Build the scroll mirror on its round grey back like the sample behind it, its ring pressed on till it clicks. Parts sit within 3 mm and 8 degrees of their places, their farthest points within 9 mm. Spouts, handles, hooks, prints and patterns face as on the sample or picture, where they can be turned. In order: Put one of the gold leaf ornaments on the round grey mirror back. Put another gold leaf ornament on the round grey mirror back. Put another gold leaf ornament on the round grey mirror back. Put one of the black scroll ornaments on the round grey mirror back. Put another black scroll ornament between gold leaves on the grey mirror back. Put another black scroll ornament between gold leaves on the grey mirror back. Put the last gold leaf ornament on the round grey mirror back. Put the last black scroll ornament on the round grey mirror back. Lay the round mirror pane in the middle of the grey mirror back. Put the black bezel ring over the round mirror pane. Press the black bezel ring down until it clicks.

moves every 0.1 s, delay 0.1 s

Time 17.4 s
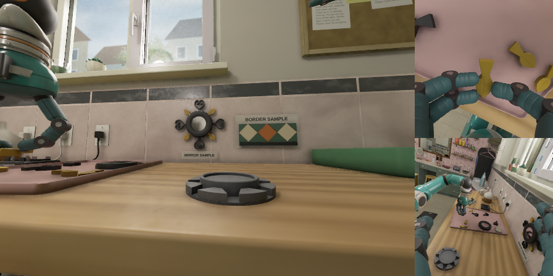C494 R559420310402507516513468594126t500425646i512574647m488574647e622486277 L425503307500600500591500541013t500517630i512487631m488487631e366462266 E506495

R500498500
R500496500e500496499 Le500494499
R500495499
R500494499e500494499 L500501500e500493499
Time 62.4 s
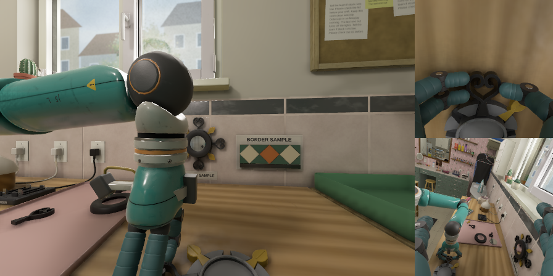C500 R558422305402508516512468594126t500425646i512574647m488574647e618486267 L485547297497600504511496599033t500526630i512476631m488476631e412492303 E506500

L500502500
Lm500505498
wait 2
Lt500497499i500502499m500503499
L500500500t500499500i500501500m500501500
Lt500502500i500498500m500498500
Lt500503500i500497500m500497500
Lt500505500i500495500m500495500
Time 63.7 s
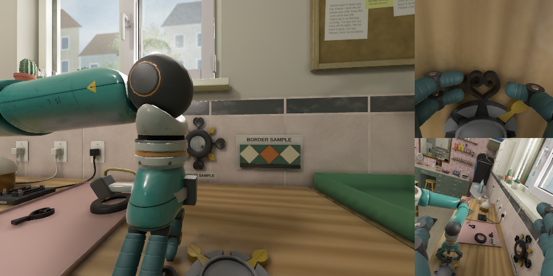C500 R558422305401508516512468594126t500425646i512574647m488574647e618486267 L484545297497600505511496599055t500536634i512464637m488464637e412490303 E506500

L490471512504503497500
L480473525508504496500
L471480536512505495500
L466487542514505495500
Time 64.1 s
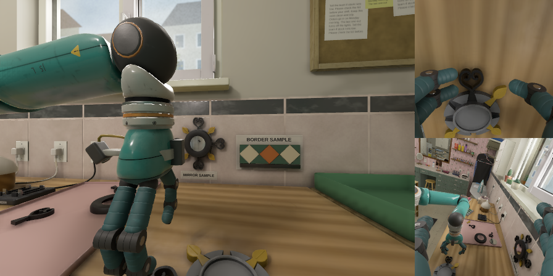C500 R558422305401507516512468594126t500425646i512574647m488574647e618486267 L478534306502599514516486598061t500539638i512461640m488461640e399483299 E506500

L465492544514506497500t500501500
L466496544510506501500e471488478
L467497545506506504500
L467498546504506505500
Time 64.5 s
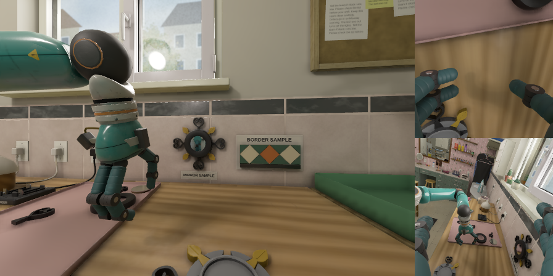C500 R558422305402508516512468594126t500425646i512574647m488574647e618486267 L463531326507595530524470592062t500540638i512461640m488461640e386478289 E506500

L466500545503506505500
L466500545502505505500
L466501546501505505500
L466502546497506505500
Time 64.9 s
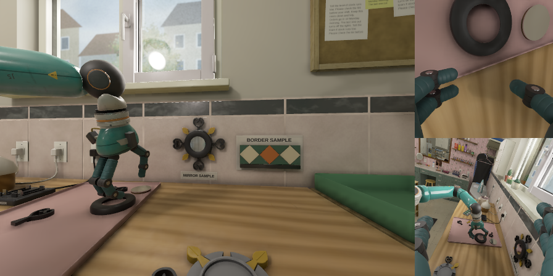C500 R558422305402508516512468594126t500425646i512574647m488574647e618486267 L446531349502595532535469589062t500540638i512461640m488461640e384478287 E506500

L467503546493506505500
L469505543491505504500
L472507540491504503500
L477510533493504501500
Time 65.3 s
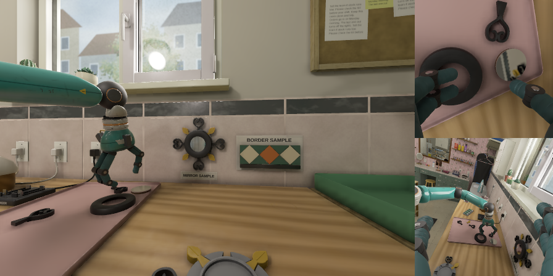C500 R558422305402508516512468594126t500425646i512574647m488574647e618486267 L432533368498598519543483589062t500540638i512461640m488461640e392479294 E506500

L482513525496503501500
L488515516498502501500
L494514508
L498509503
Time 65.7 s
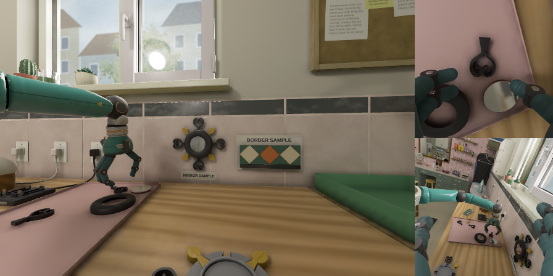C500 R558422305402508516512468594126t500425646i512574647m488574647e618486267 L427538375499599515546488588062t500540638i512461640m488461640e398482298 E506500

hold
hold
hold
L499504501496500500500t500498498i500504494m500504494
